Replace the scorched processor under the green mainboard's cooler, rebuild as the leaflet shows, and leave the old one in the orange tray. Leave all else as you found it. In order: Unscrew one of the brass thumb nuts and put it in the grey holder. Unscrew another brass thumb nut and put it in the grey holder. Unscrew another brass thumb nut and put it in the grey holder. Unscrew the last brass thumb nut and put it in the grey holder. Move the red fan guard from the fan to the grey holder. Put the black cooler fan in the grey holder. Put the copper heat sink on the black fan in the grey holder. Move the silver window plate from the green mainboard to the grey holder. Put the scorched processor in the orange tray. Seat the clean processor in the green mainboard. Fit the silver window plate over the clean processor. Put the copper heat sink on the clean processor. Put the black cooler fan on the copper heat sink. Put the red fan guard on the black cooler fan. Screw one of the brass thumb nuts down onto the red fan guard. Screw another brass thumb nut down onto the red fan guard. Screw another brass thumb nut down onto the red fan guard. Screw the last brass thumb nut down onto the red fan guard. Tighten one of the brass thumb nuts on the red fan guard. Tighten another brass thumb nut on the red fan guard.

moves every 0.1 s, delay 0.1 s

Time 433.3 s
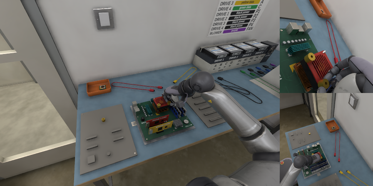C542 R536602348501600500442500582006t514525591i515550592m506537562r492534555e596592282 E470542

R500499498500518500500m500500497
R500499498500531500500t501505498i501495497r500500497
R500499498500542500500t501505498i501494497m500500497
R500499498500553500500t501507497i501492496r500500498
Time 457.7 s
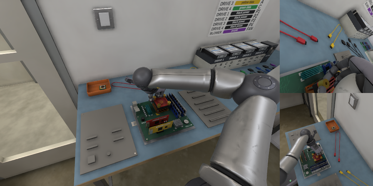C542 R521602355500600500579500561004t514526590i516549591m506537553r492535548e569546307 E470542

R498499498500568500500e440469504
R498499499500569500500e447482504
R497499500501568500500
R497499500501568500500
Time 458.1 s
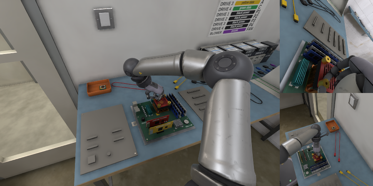C542 R521602354500600499598500482004t515526590i515549591m506538553r492535547e549535310 E470542

R498499500501567500500
R498499501500568500500
R498499501500568500500
R499499501500568500500
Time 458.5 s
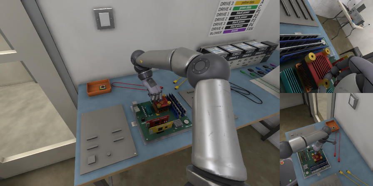C542 R520602354500600500553500415004t515527590i515549591m506538553r492535547e543539313 E470542

R499500501501567500500e538515499
R500500501501568500500e555521494
R500499501501568501500e565526488
R501499501501568501500e567527481
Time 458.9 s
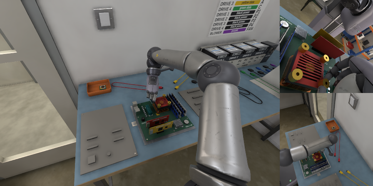C542 R519602355501600500473501404004t515526590i515549591m506538553r492535547e554544314 E470542

R501499501501568501500
R501499501501567501500
R501499501501561502500e551529469
R501499500501552502500e542537474
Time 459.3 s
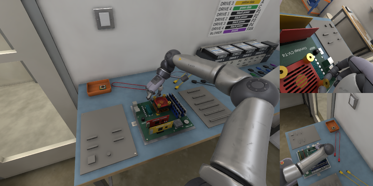C542 R520602355502600500410502456004t514527590i515549591m506538553r492535547e576552305 E470542

R500499500501539502500
R500499500501527501500e519529487
R500499499501515501500
hold
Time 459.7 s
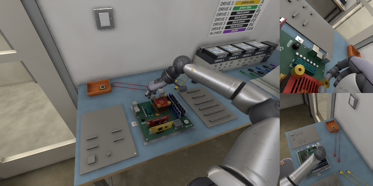C542 R520602356500600499400500507004t514527590i515549591m506538553r492535547e587563298 E470542

hold
R499499499
hold
Rt501506497i501493497r500501500
R500498499t500502499i500497499r500501500
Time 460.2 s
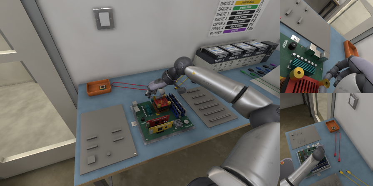C542 R520602356500600500401500513004t514527590i515549591m506538553r492535547e588565297 E470542

R500498499500498499500t500499500i500501500r500499500
R499498499500491499500t500498500i500502500r500499500
R499498499500482500500t500496501i500503500
R499499499500470500500t500496501i500503500
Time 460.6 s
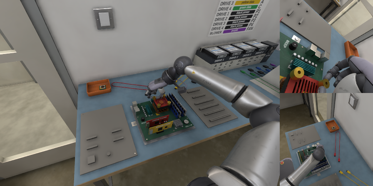C542 R520602355500600500400500510006t514525590i515551592m506538553r492535547e588564298 E470542

R499500499500459500500t500498500i500504500m500500501r500500501
R498500499500447500500i499503500m500499505r500499504
R498499499500438500500t500501500m500498506r500498505
R497499498500434500500m500499506r500499505
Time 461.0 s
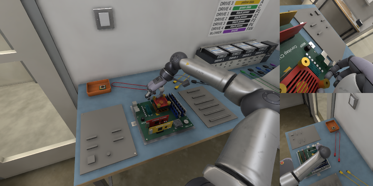C542 R520602355501600500407501465011t514522590i515555592m506537554r492535549e579556304 E470542

R498499498500432500500m500500505r500500504
R498499497500432500500r500500503
R499499497499432500500
R500499497499432500500
